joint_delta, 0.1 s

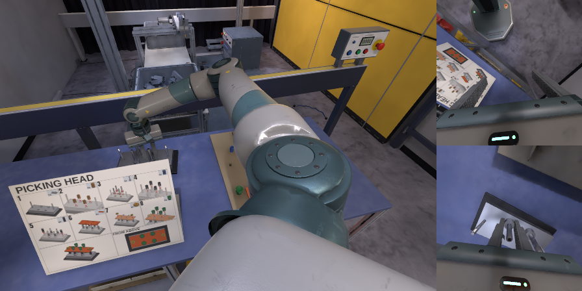R joints 77 57 -100 85 -96 68 -113, 616 -455 58, 0 0 -100, 61 80 0, 26. L joints 85 35 -63 120 -81 113 -94, 498 155 367, 0 0 -100, 0 100 0, 128. Torso joints 815. Base. Head -62 45. Camera 94 -74 723, 33 -63 -70, -89 -46 0

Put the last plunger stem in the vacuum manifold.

R500499500498501502499474 B500500500
